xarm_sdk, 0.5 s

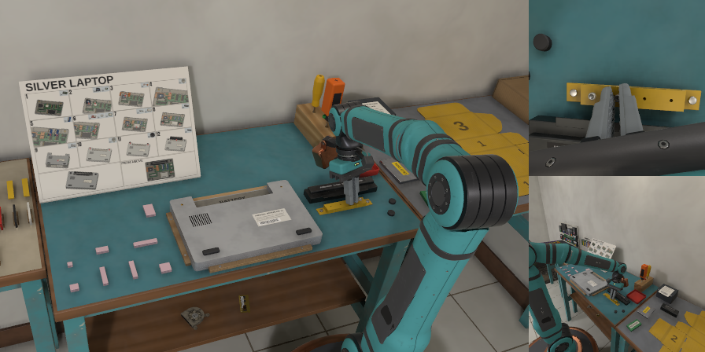R 408 -145 28, -34 -4 -94, -13 99 0, 8. Camera -431 733 994, 65 -45 -62, -50 -86 11
arm.set_servo_cartesian([408.5, -145.4, 27.7, 179.7, -19.9, -172.4])
arm.set_gripper_position(60)

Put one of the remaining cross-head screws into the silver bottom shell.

arm.set_servo_cartesian([415.6, -136.2, 59.7, 179.7, -19.9, -172.4])
arm.set_gripper_position(0)
